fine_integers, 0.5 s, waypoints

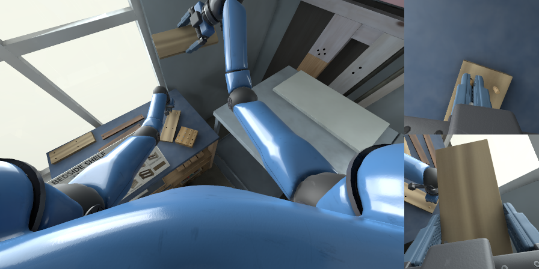R 712 40 1371, 25 71 -66, 76 28 59, 90. L 719 204 907, 26 -1 -97, -4 -100 0, 6. Base. Head -2 62. Camera 95 -2 1677, 47 -2 -88, -4 -100 0
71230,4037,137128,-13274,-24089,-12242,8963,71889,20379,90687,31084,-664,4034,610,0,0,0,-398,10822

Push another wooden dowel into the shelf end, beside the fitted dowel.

71247,4035,137115,-13267,-24085,-12262,7976,71889,20379,90087,31082,-665,4066,0,0,-1,-1,-394,10821
